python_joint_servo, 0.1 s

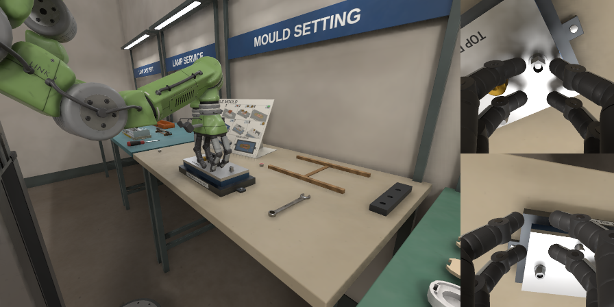R joints -14 -42 79 72 126 141 38, 389 -123 108, 0 0 -100, -19 98 0, 22, tips 18 -19 147, 18 19 147, -18 19 147, -18 -19 147. L joints -12 -12 57 62 129 136 22, 486 110 74, 0 0 -100, 49 87 0, 21, tips 19 18 146, 18 -18 146, -18 -18 146, -18 18 147. Torso joints 765. Base. Camera 62 -655 325, 57 77 -29, 80 -60 -3
right.servo_j([-0.239, -0.736, 1.386, 1.254, 2.191, 2.455, 0.665])
right.gripper.move(0.022)
right.move_thumb(0.018, -0.019, 0.147)
right.move_index(0.018, 0.019, 0.147)
right.move_middle(-0.018, 0.019, 0.147)
right.move_ring(-0.018, -0.019, 0.147)
left.servo_j([-0.212, -0.203, 0.989, 1.076, 2.255, 2.366, 0.382])
left.gripper.move(0.021)
left.move_thumb(0.019, 0.018, 0.146)
left.move_index(0.018, -0.018, 0.146)
left.move_middle(-0.018, -0.018, 0.146)
left.move_ring(-0.018, 0.018, 0.147)
torso.move(0.765)
base.move(0.000, 0.000, 0.000)

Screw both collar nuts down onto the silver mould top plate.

right.servo_j([-0.249, -0.740, 1.444, 1.177, 2.222, 2.408, 0.317])
right.move_index(0.018, 0.020, 0.147)
right.move_middle(-0.018, 0.019, 0.146)
right.move_ring(-0.018, -0.019, 0.146)
left.servo_j([-0.212, -0.202, 0.989, 1.075, 2.255, 2.365, 0.382])
left.move_thumb(0.019, 0.019, 0.146)
